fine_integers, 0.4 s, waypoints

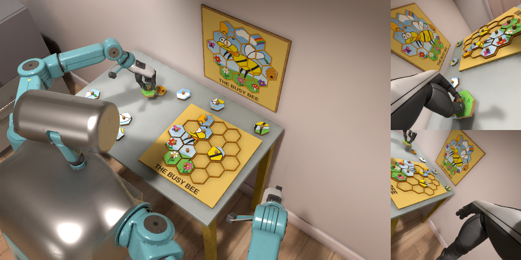R 379 -403 192, 0 0 -100, 97 26 0, 96, tips 15 -12 123, 21 106 124, 4 106 125. L 608 278 81, 0 1 -100, -62 78 1, 1, tips 15 -36 124, 16 -57 125, 7 -45 63. Base. Camera -13 -525 1104, 44 40 -80, 62 -78 -5
37947,-40342,19227,19147,24897,45,9600,1502,-1203,12307,2122,10564,12425,404,10633,12533,60751,27848,8140,-10356,29629,105,55,1544,-3553,12417,1639,-5748,12530,667,-4468,6281,0,0,0

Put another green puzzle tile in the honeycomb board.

37933,-40339,19210,19146,24900,53,9600,1500,-1198,12309,2123,10560,12426,403,10630,12534,54957,14352,8208,-3712,31200,24,0,1703,-4644,12102,1792,-4710,12155,666,-4484,6235,-9,-5,0
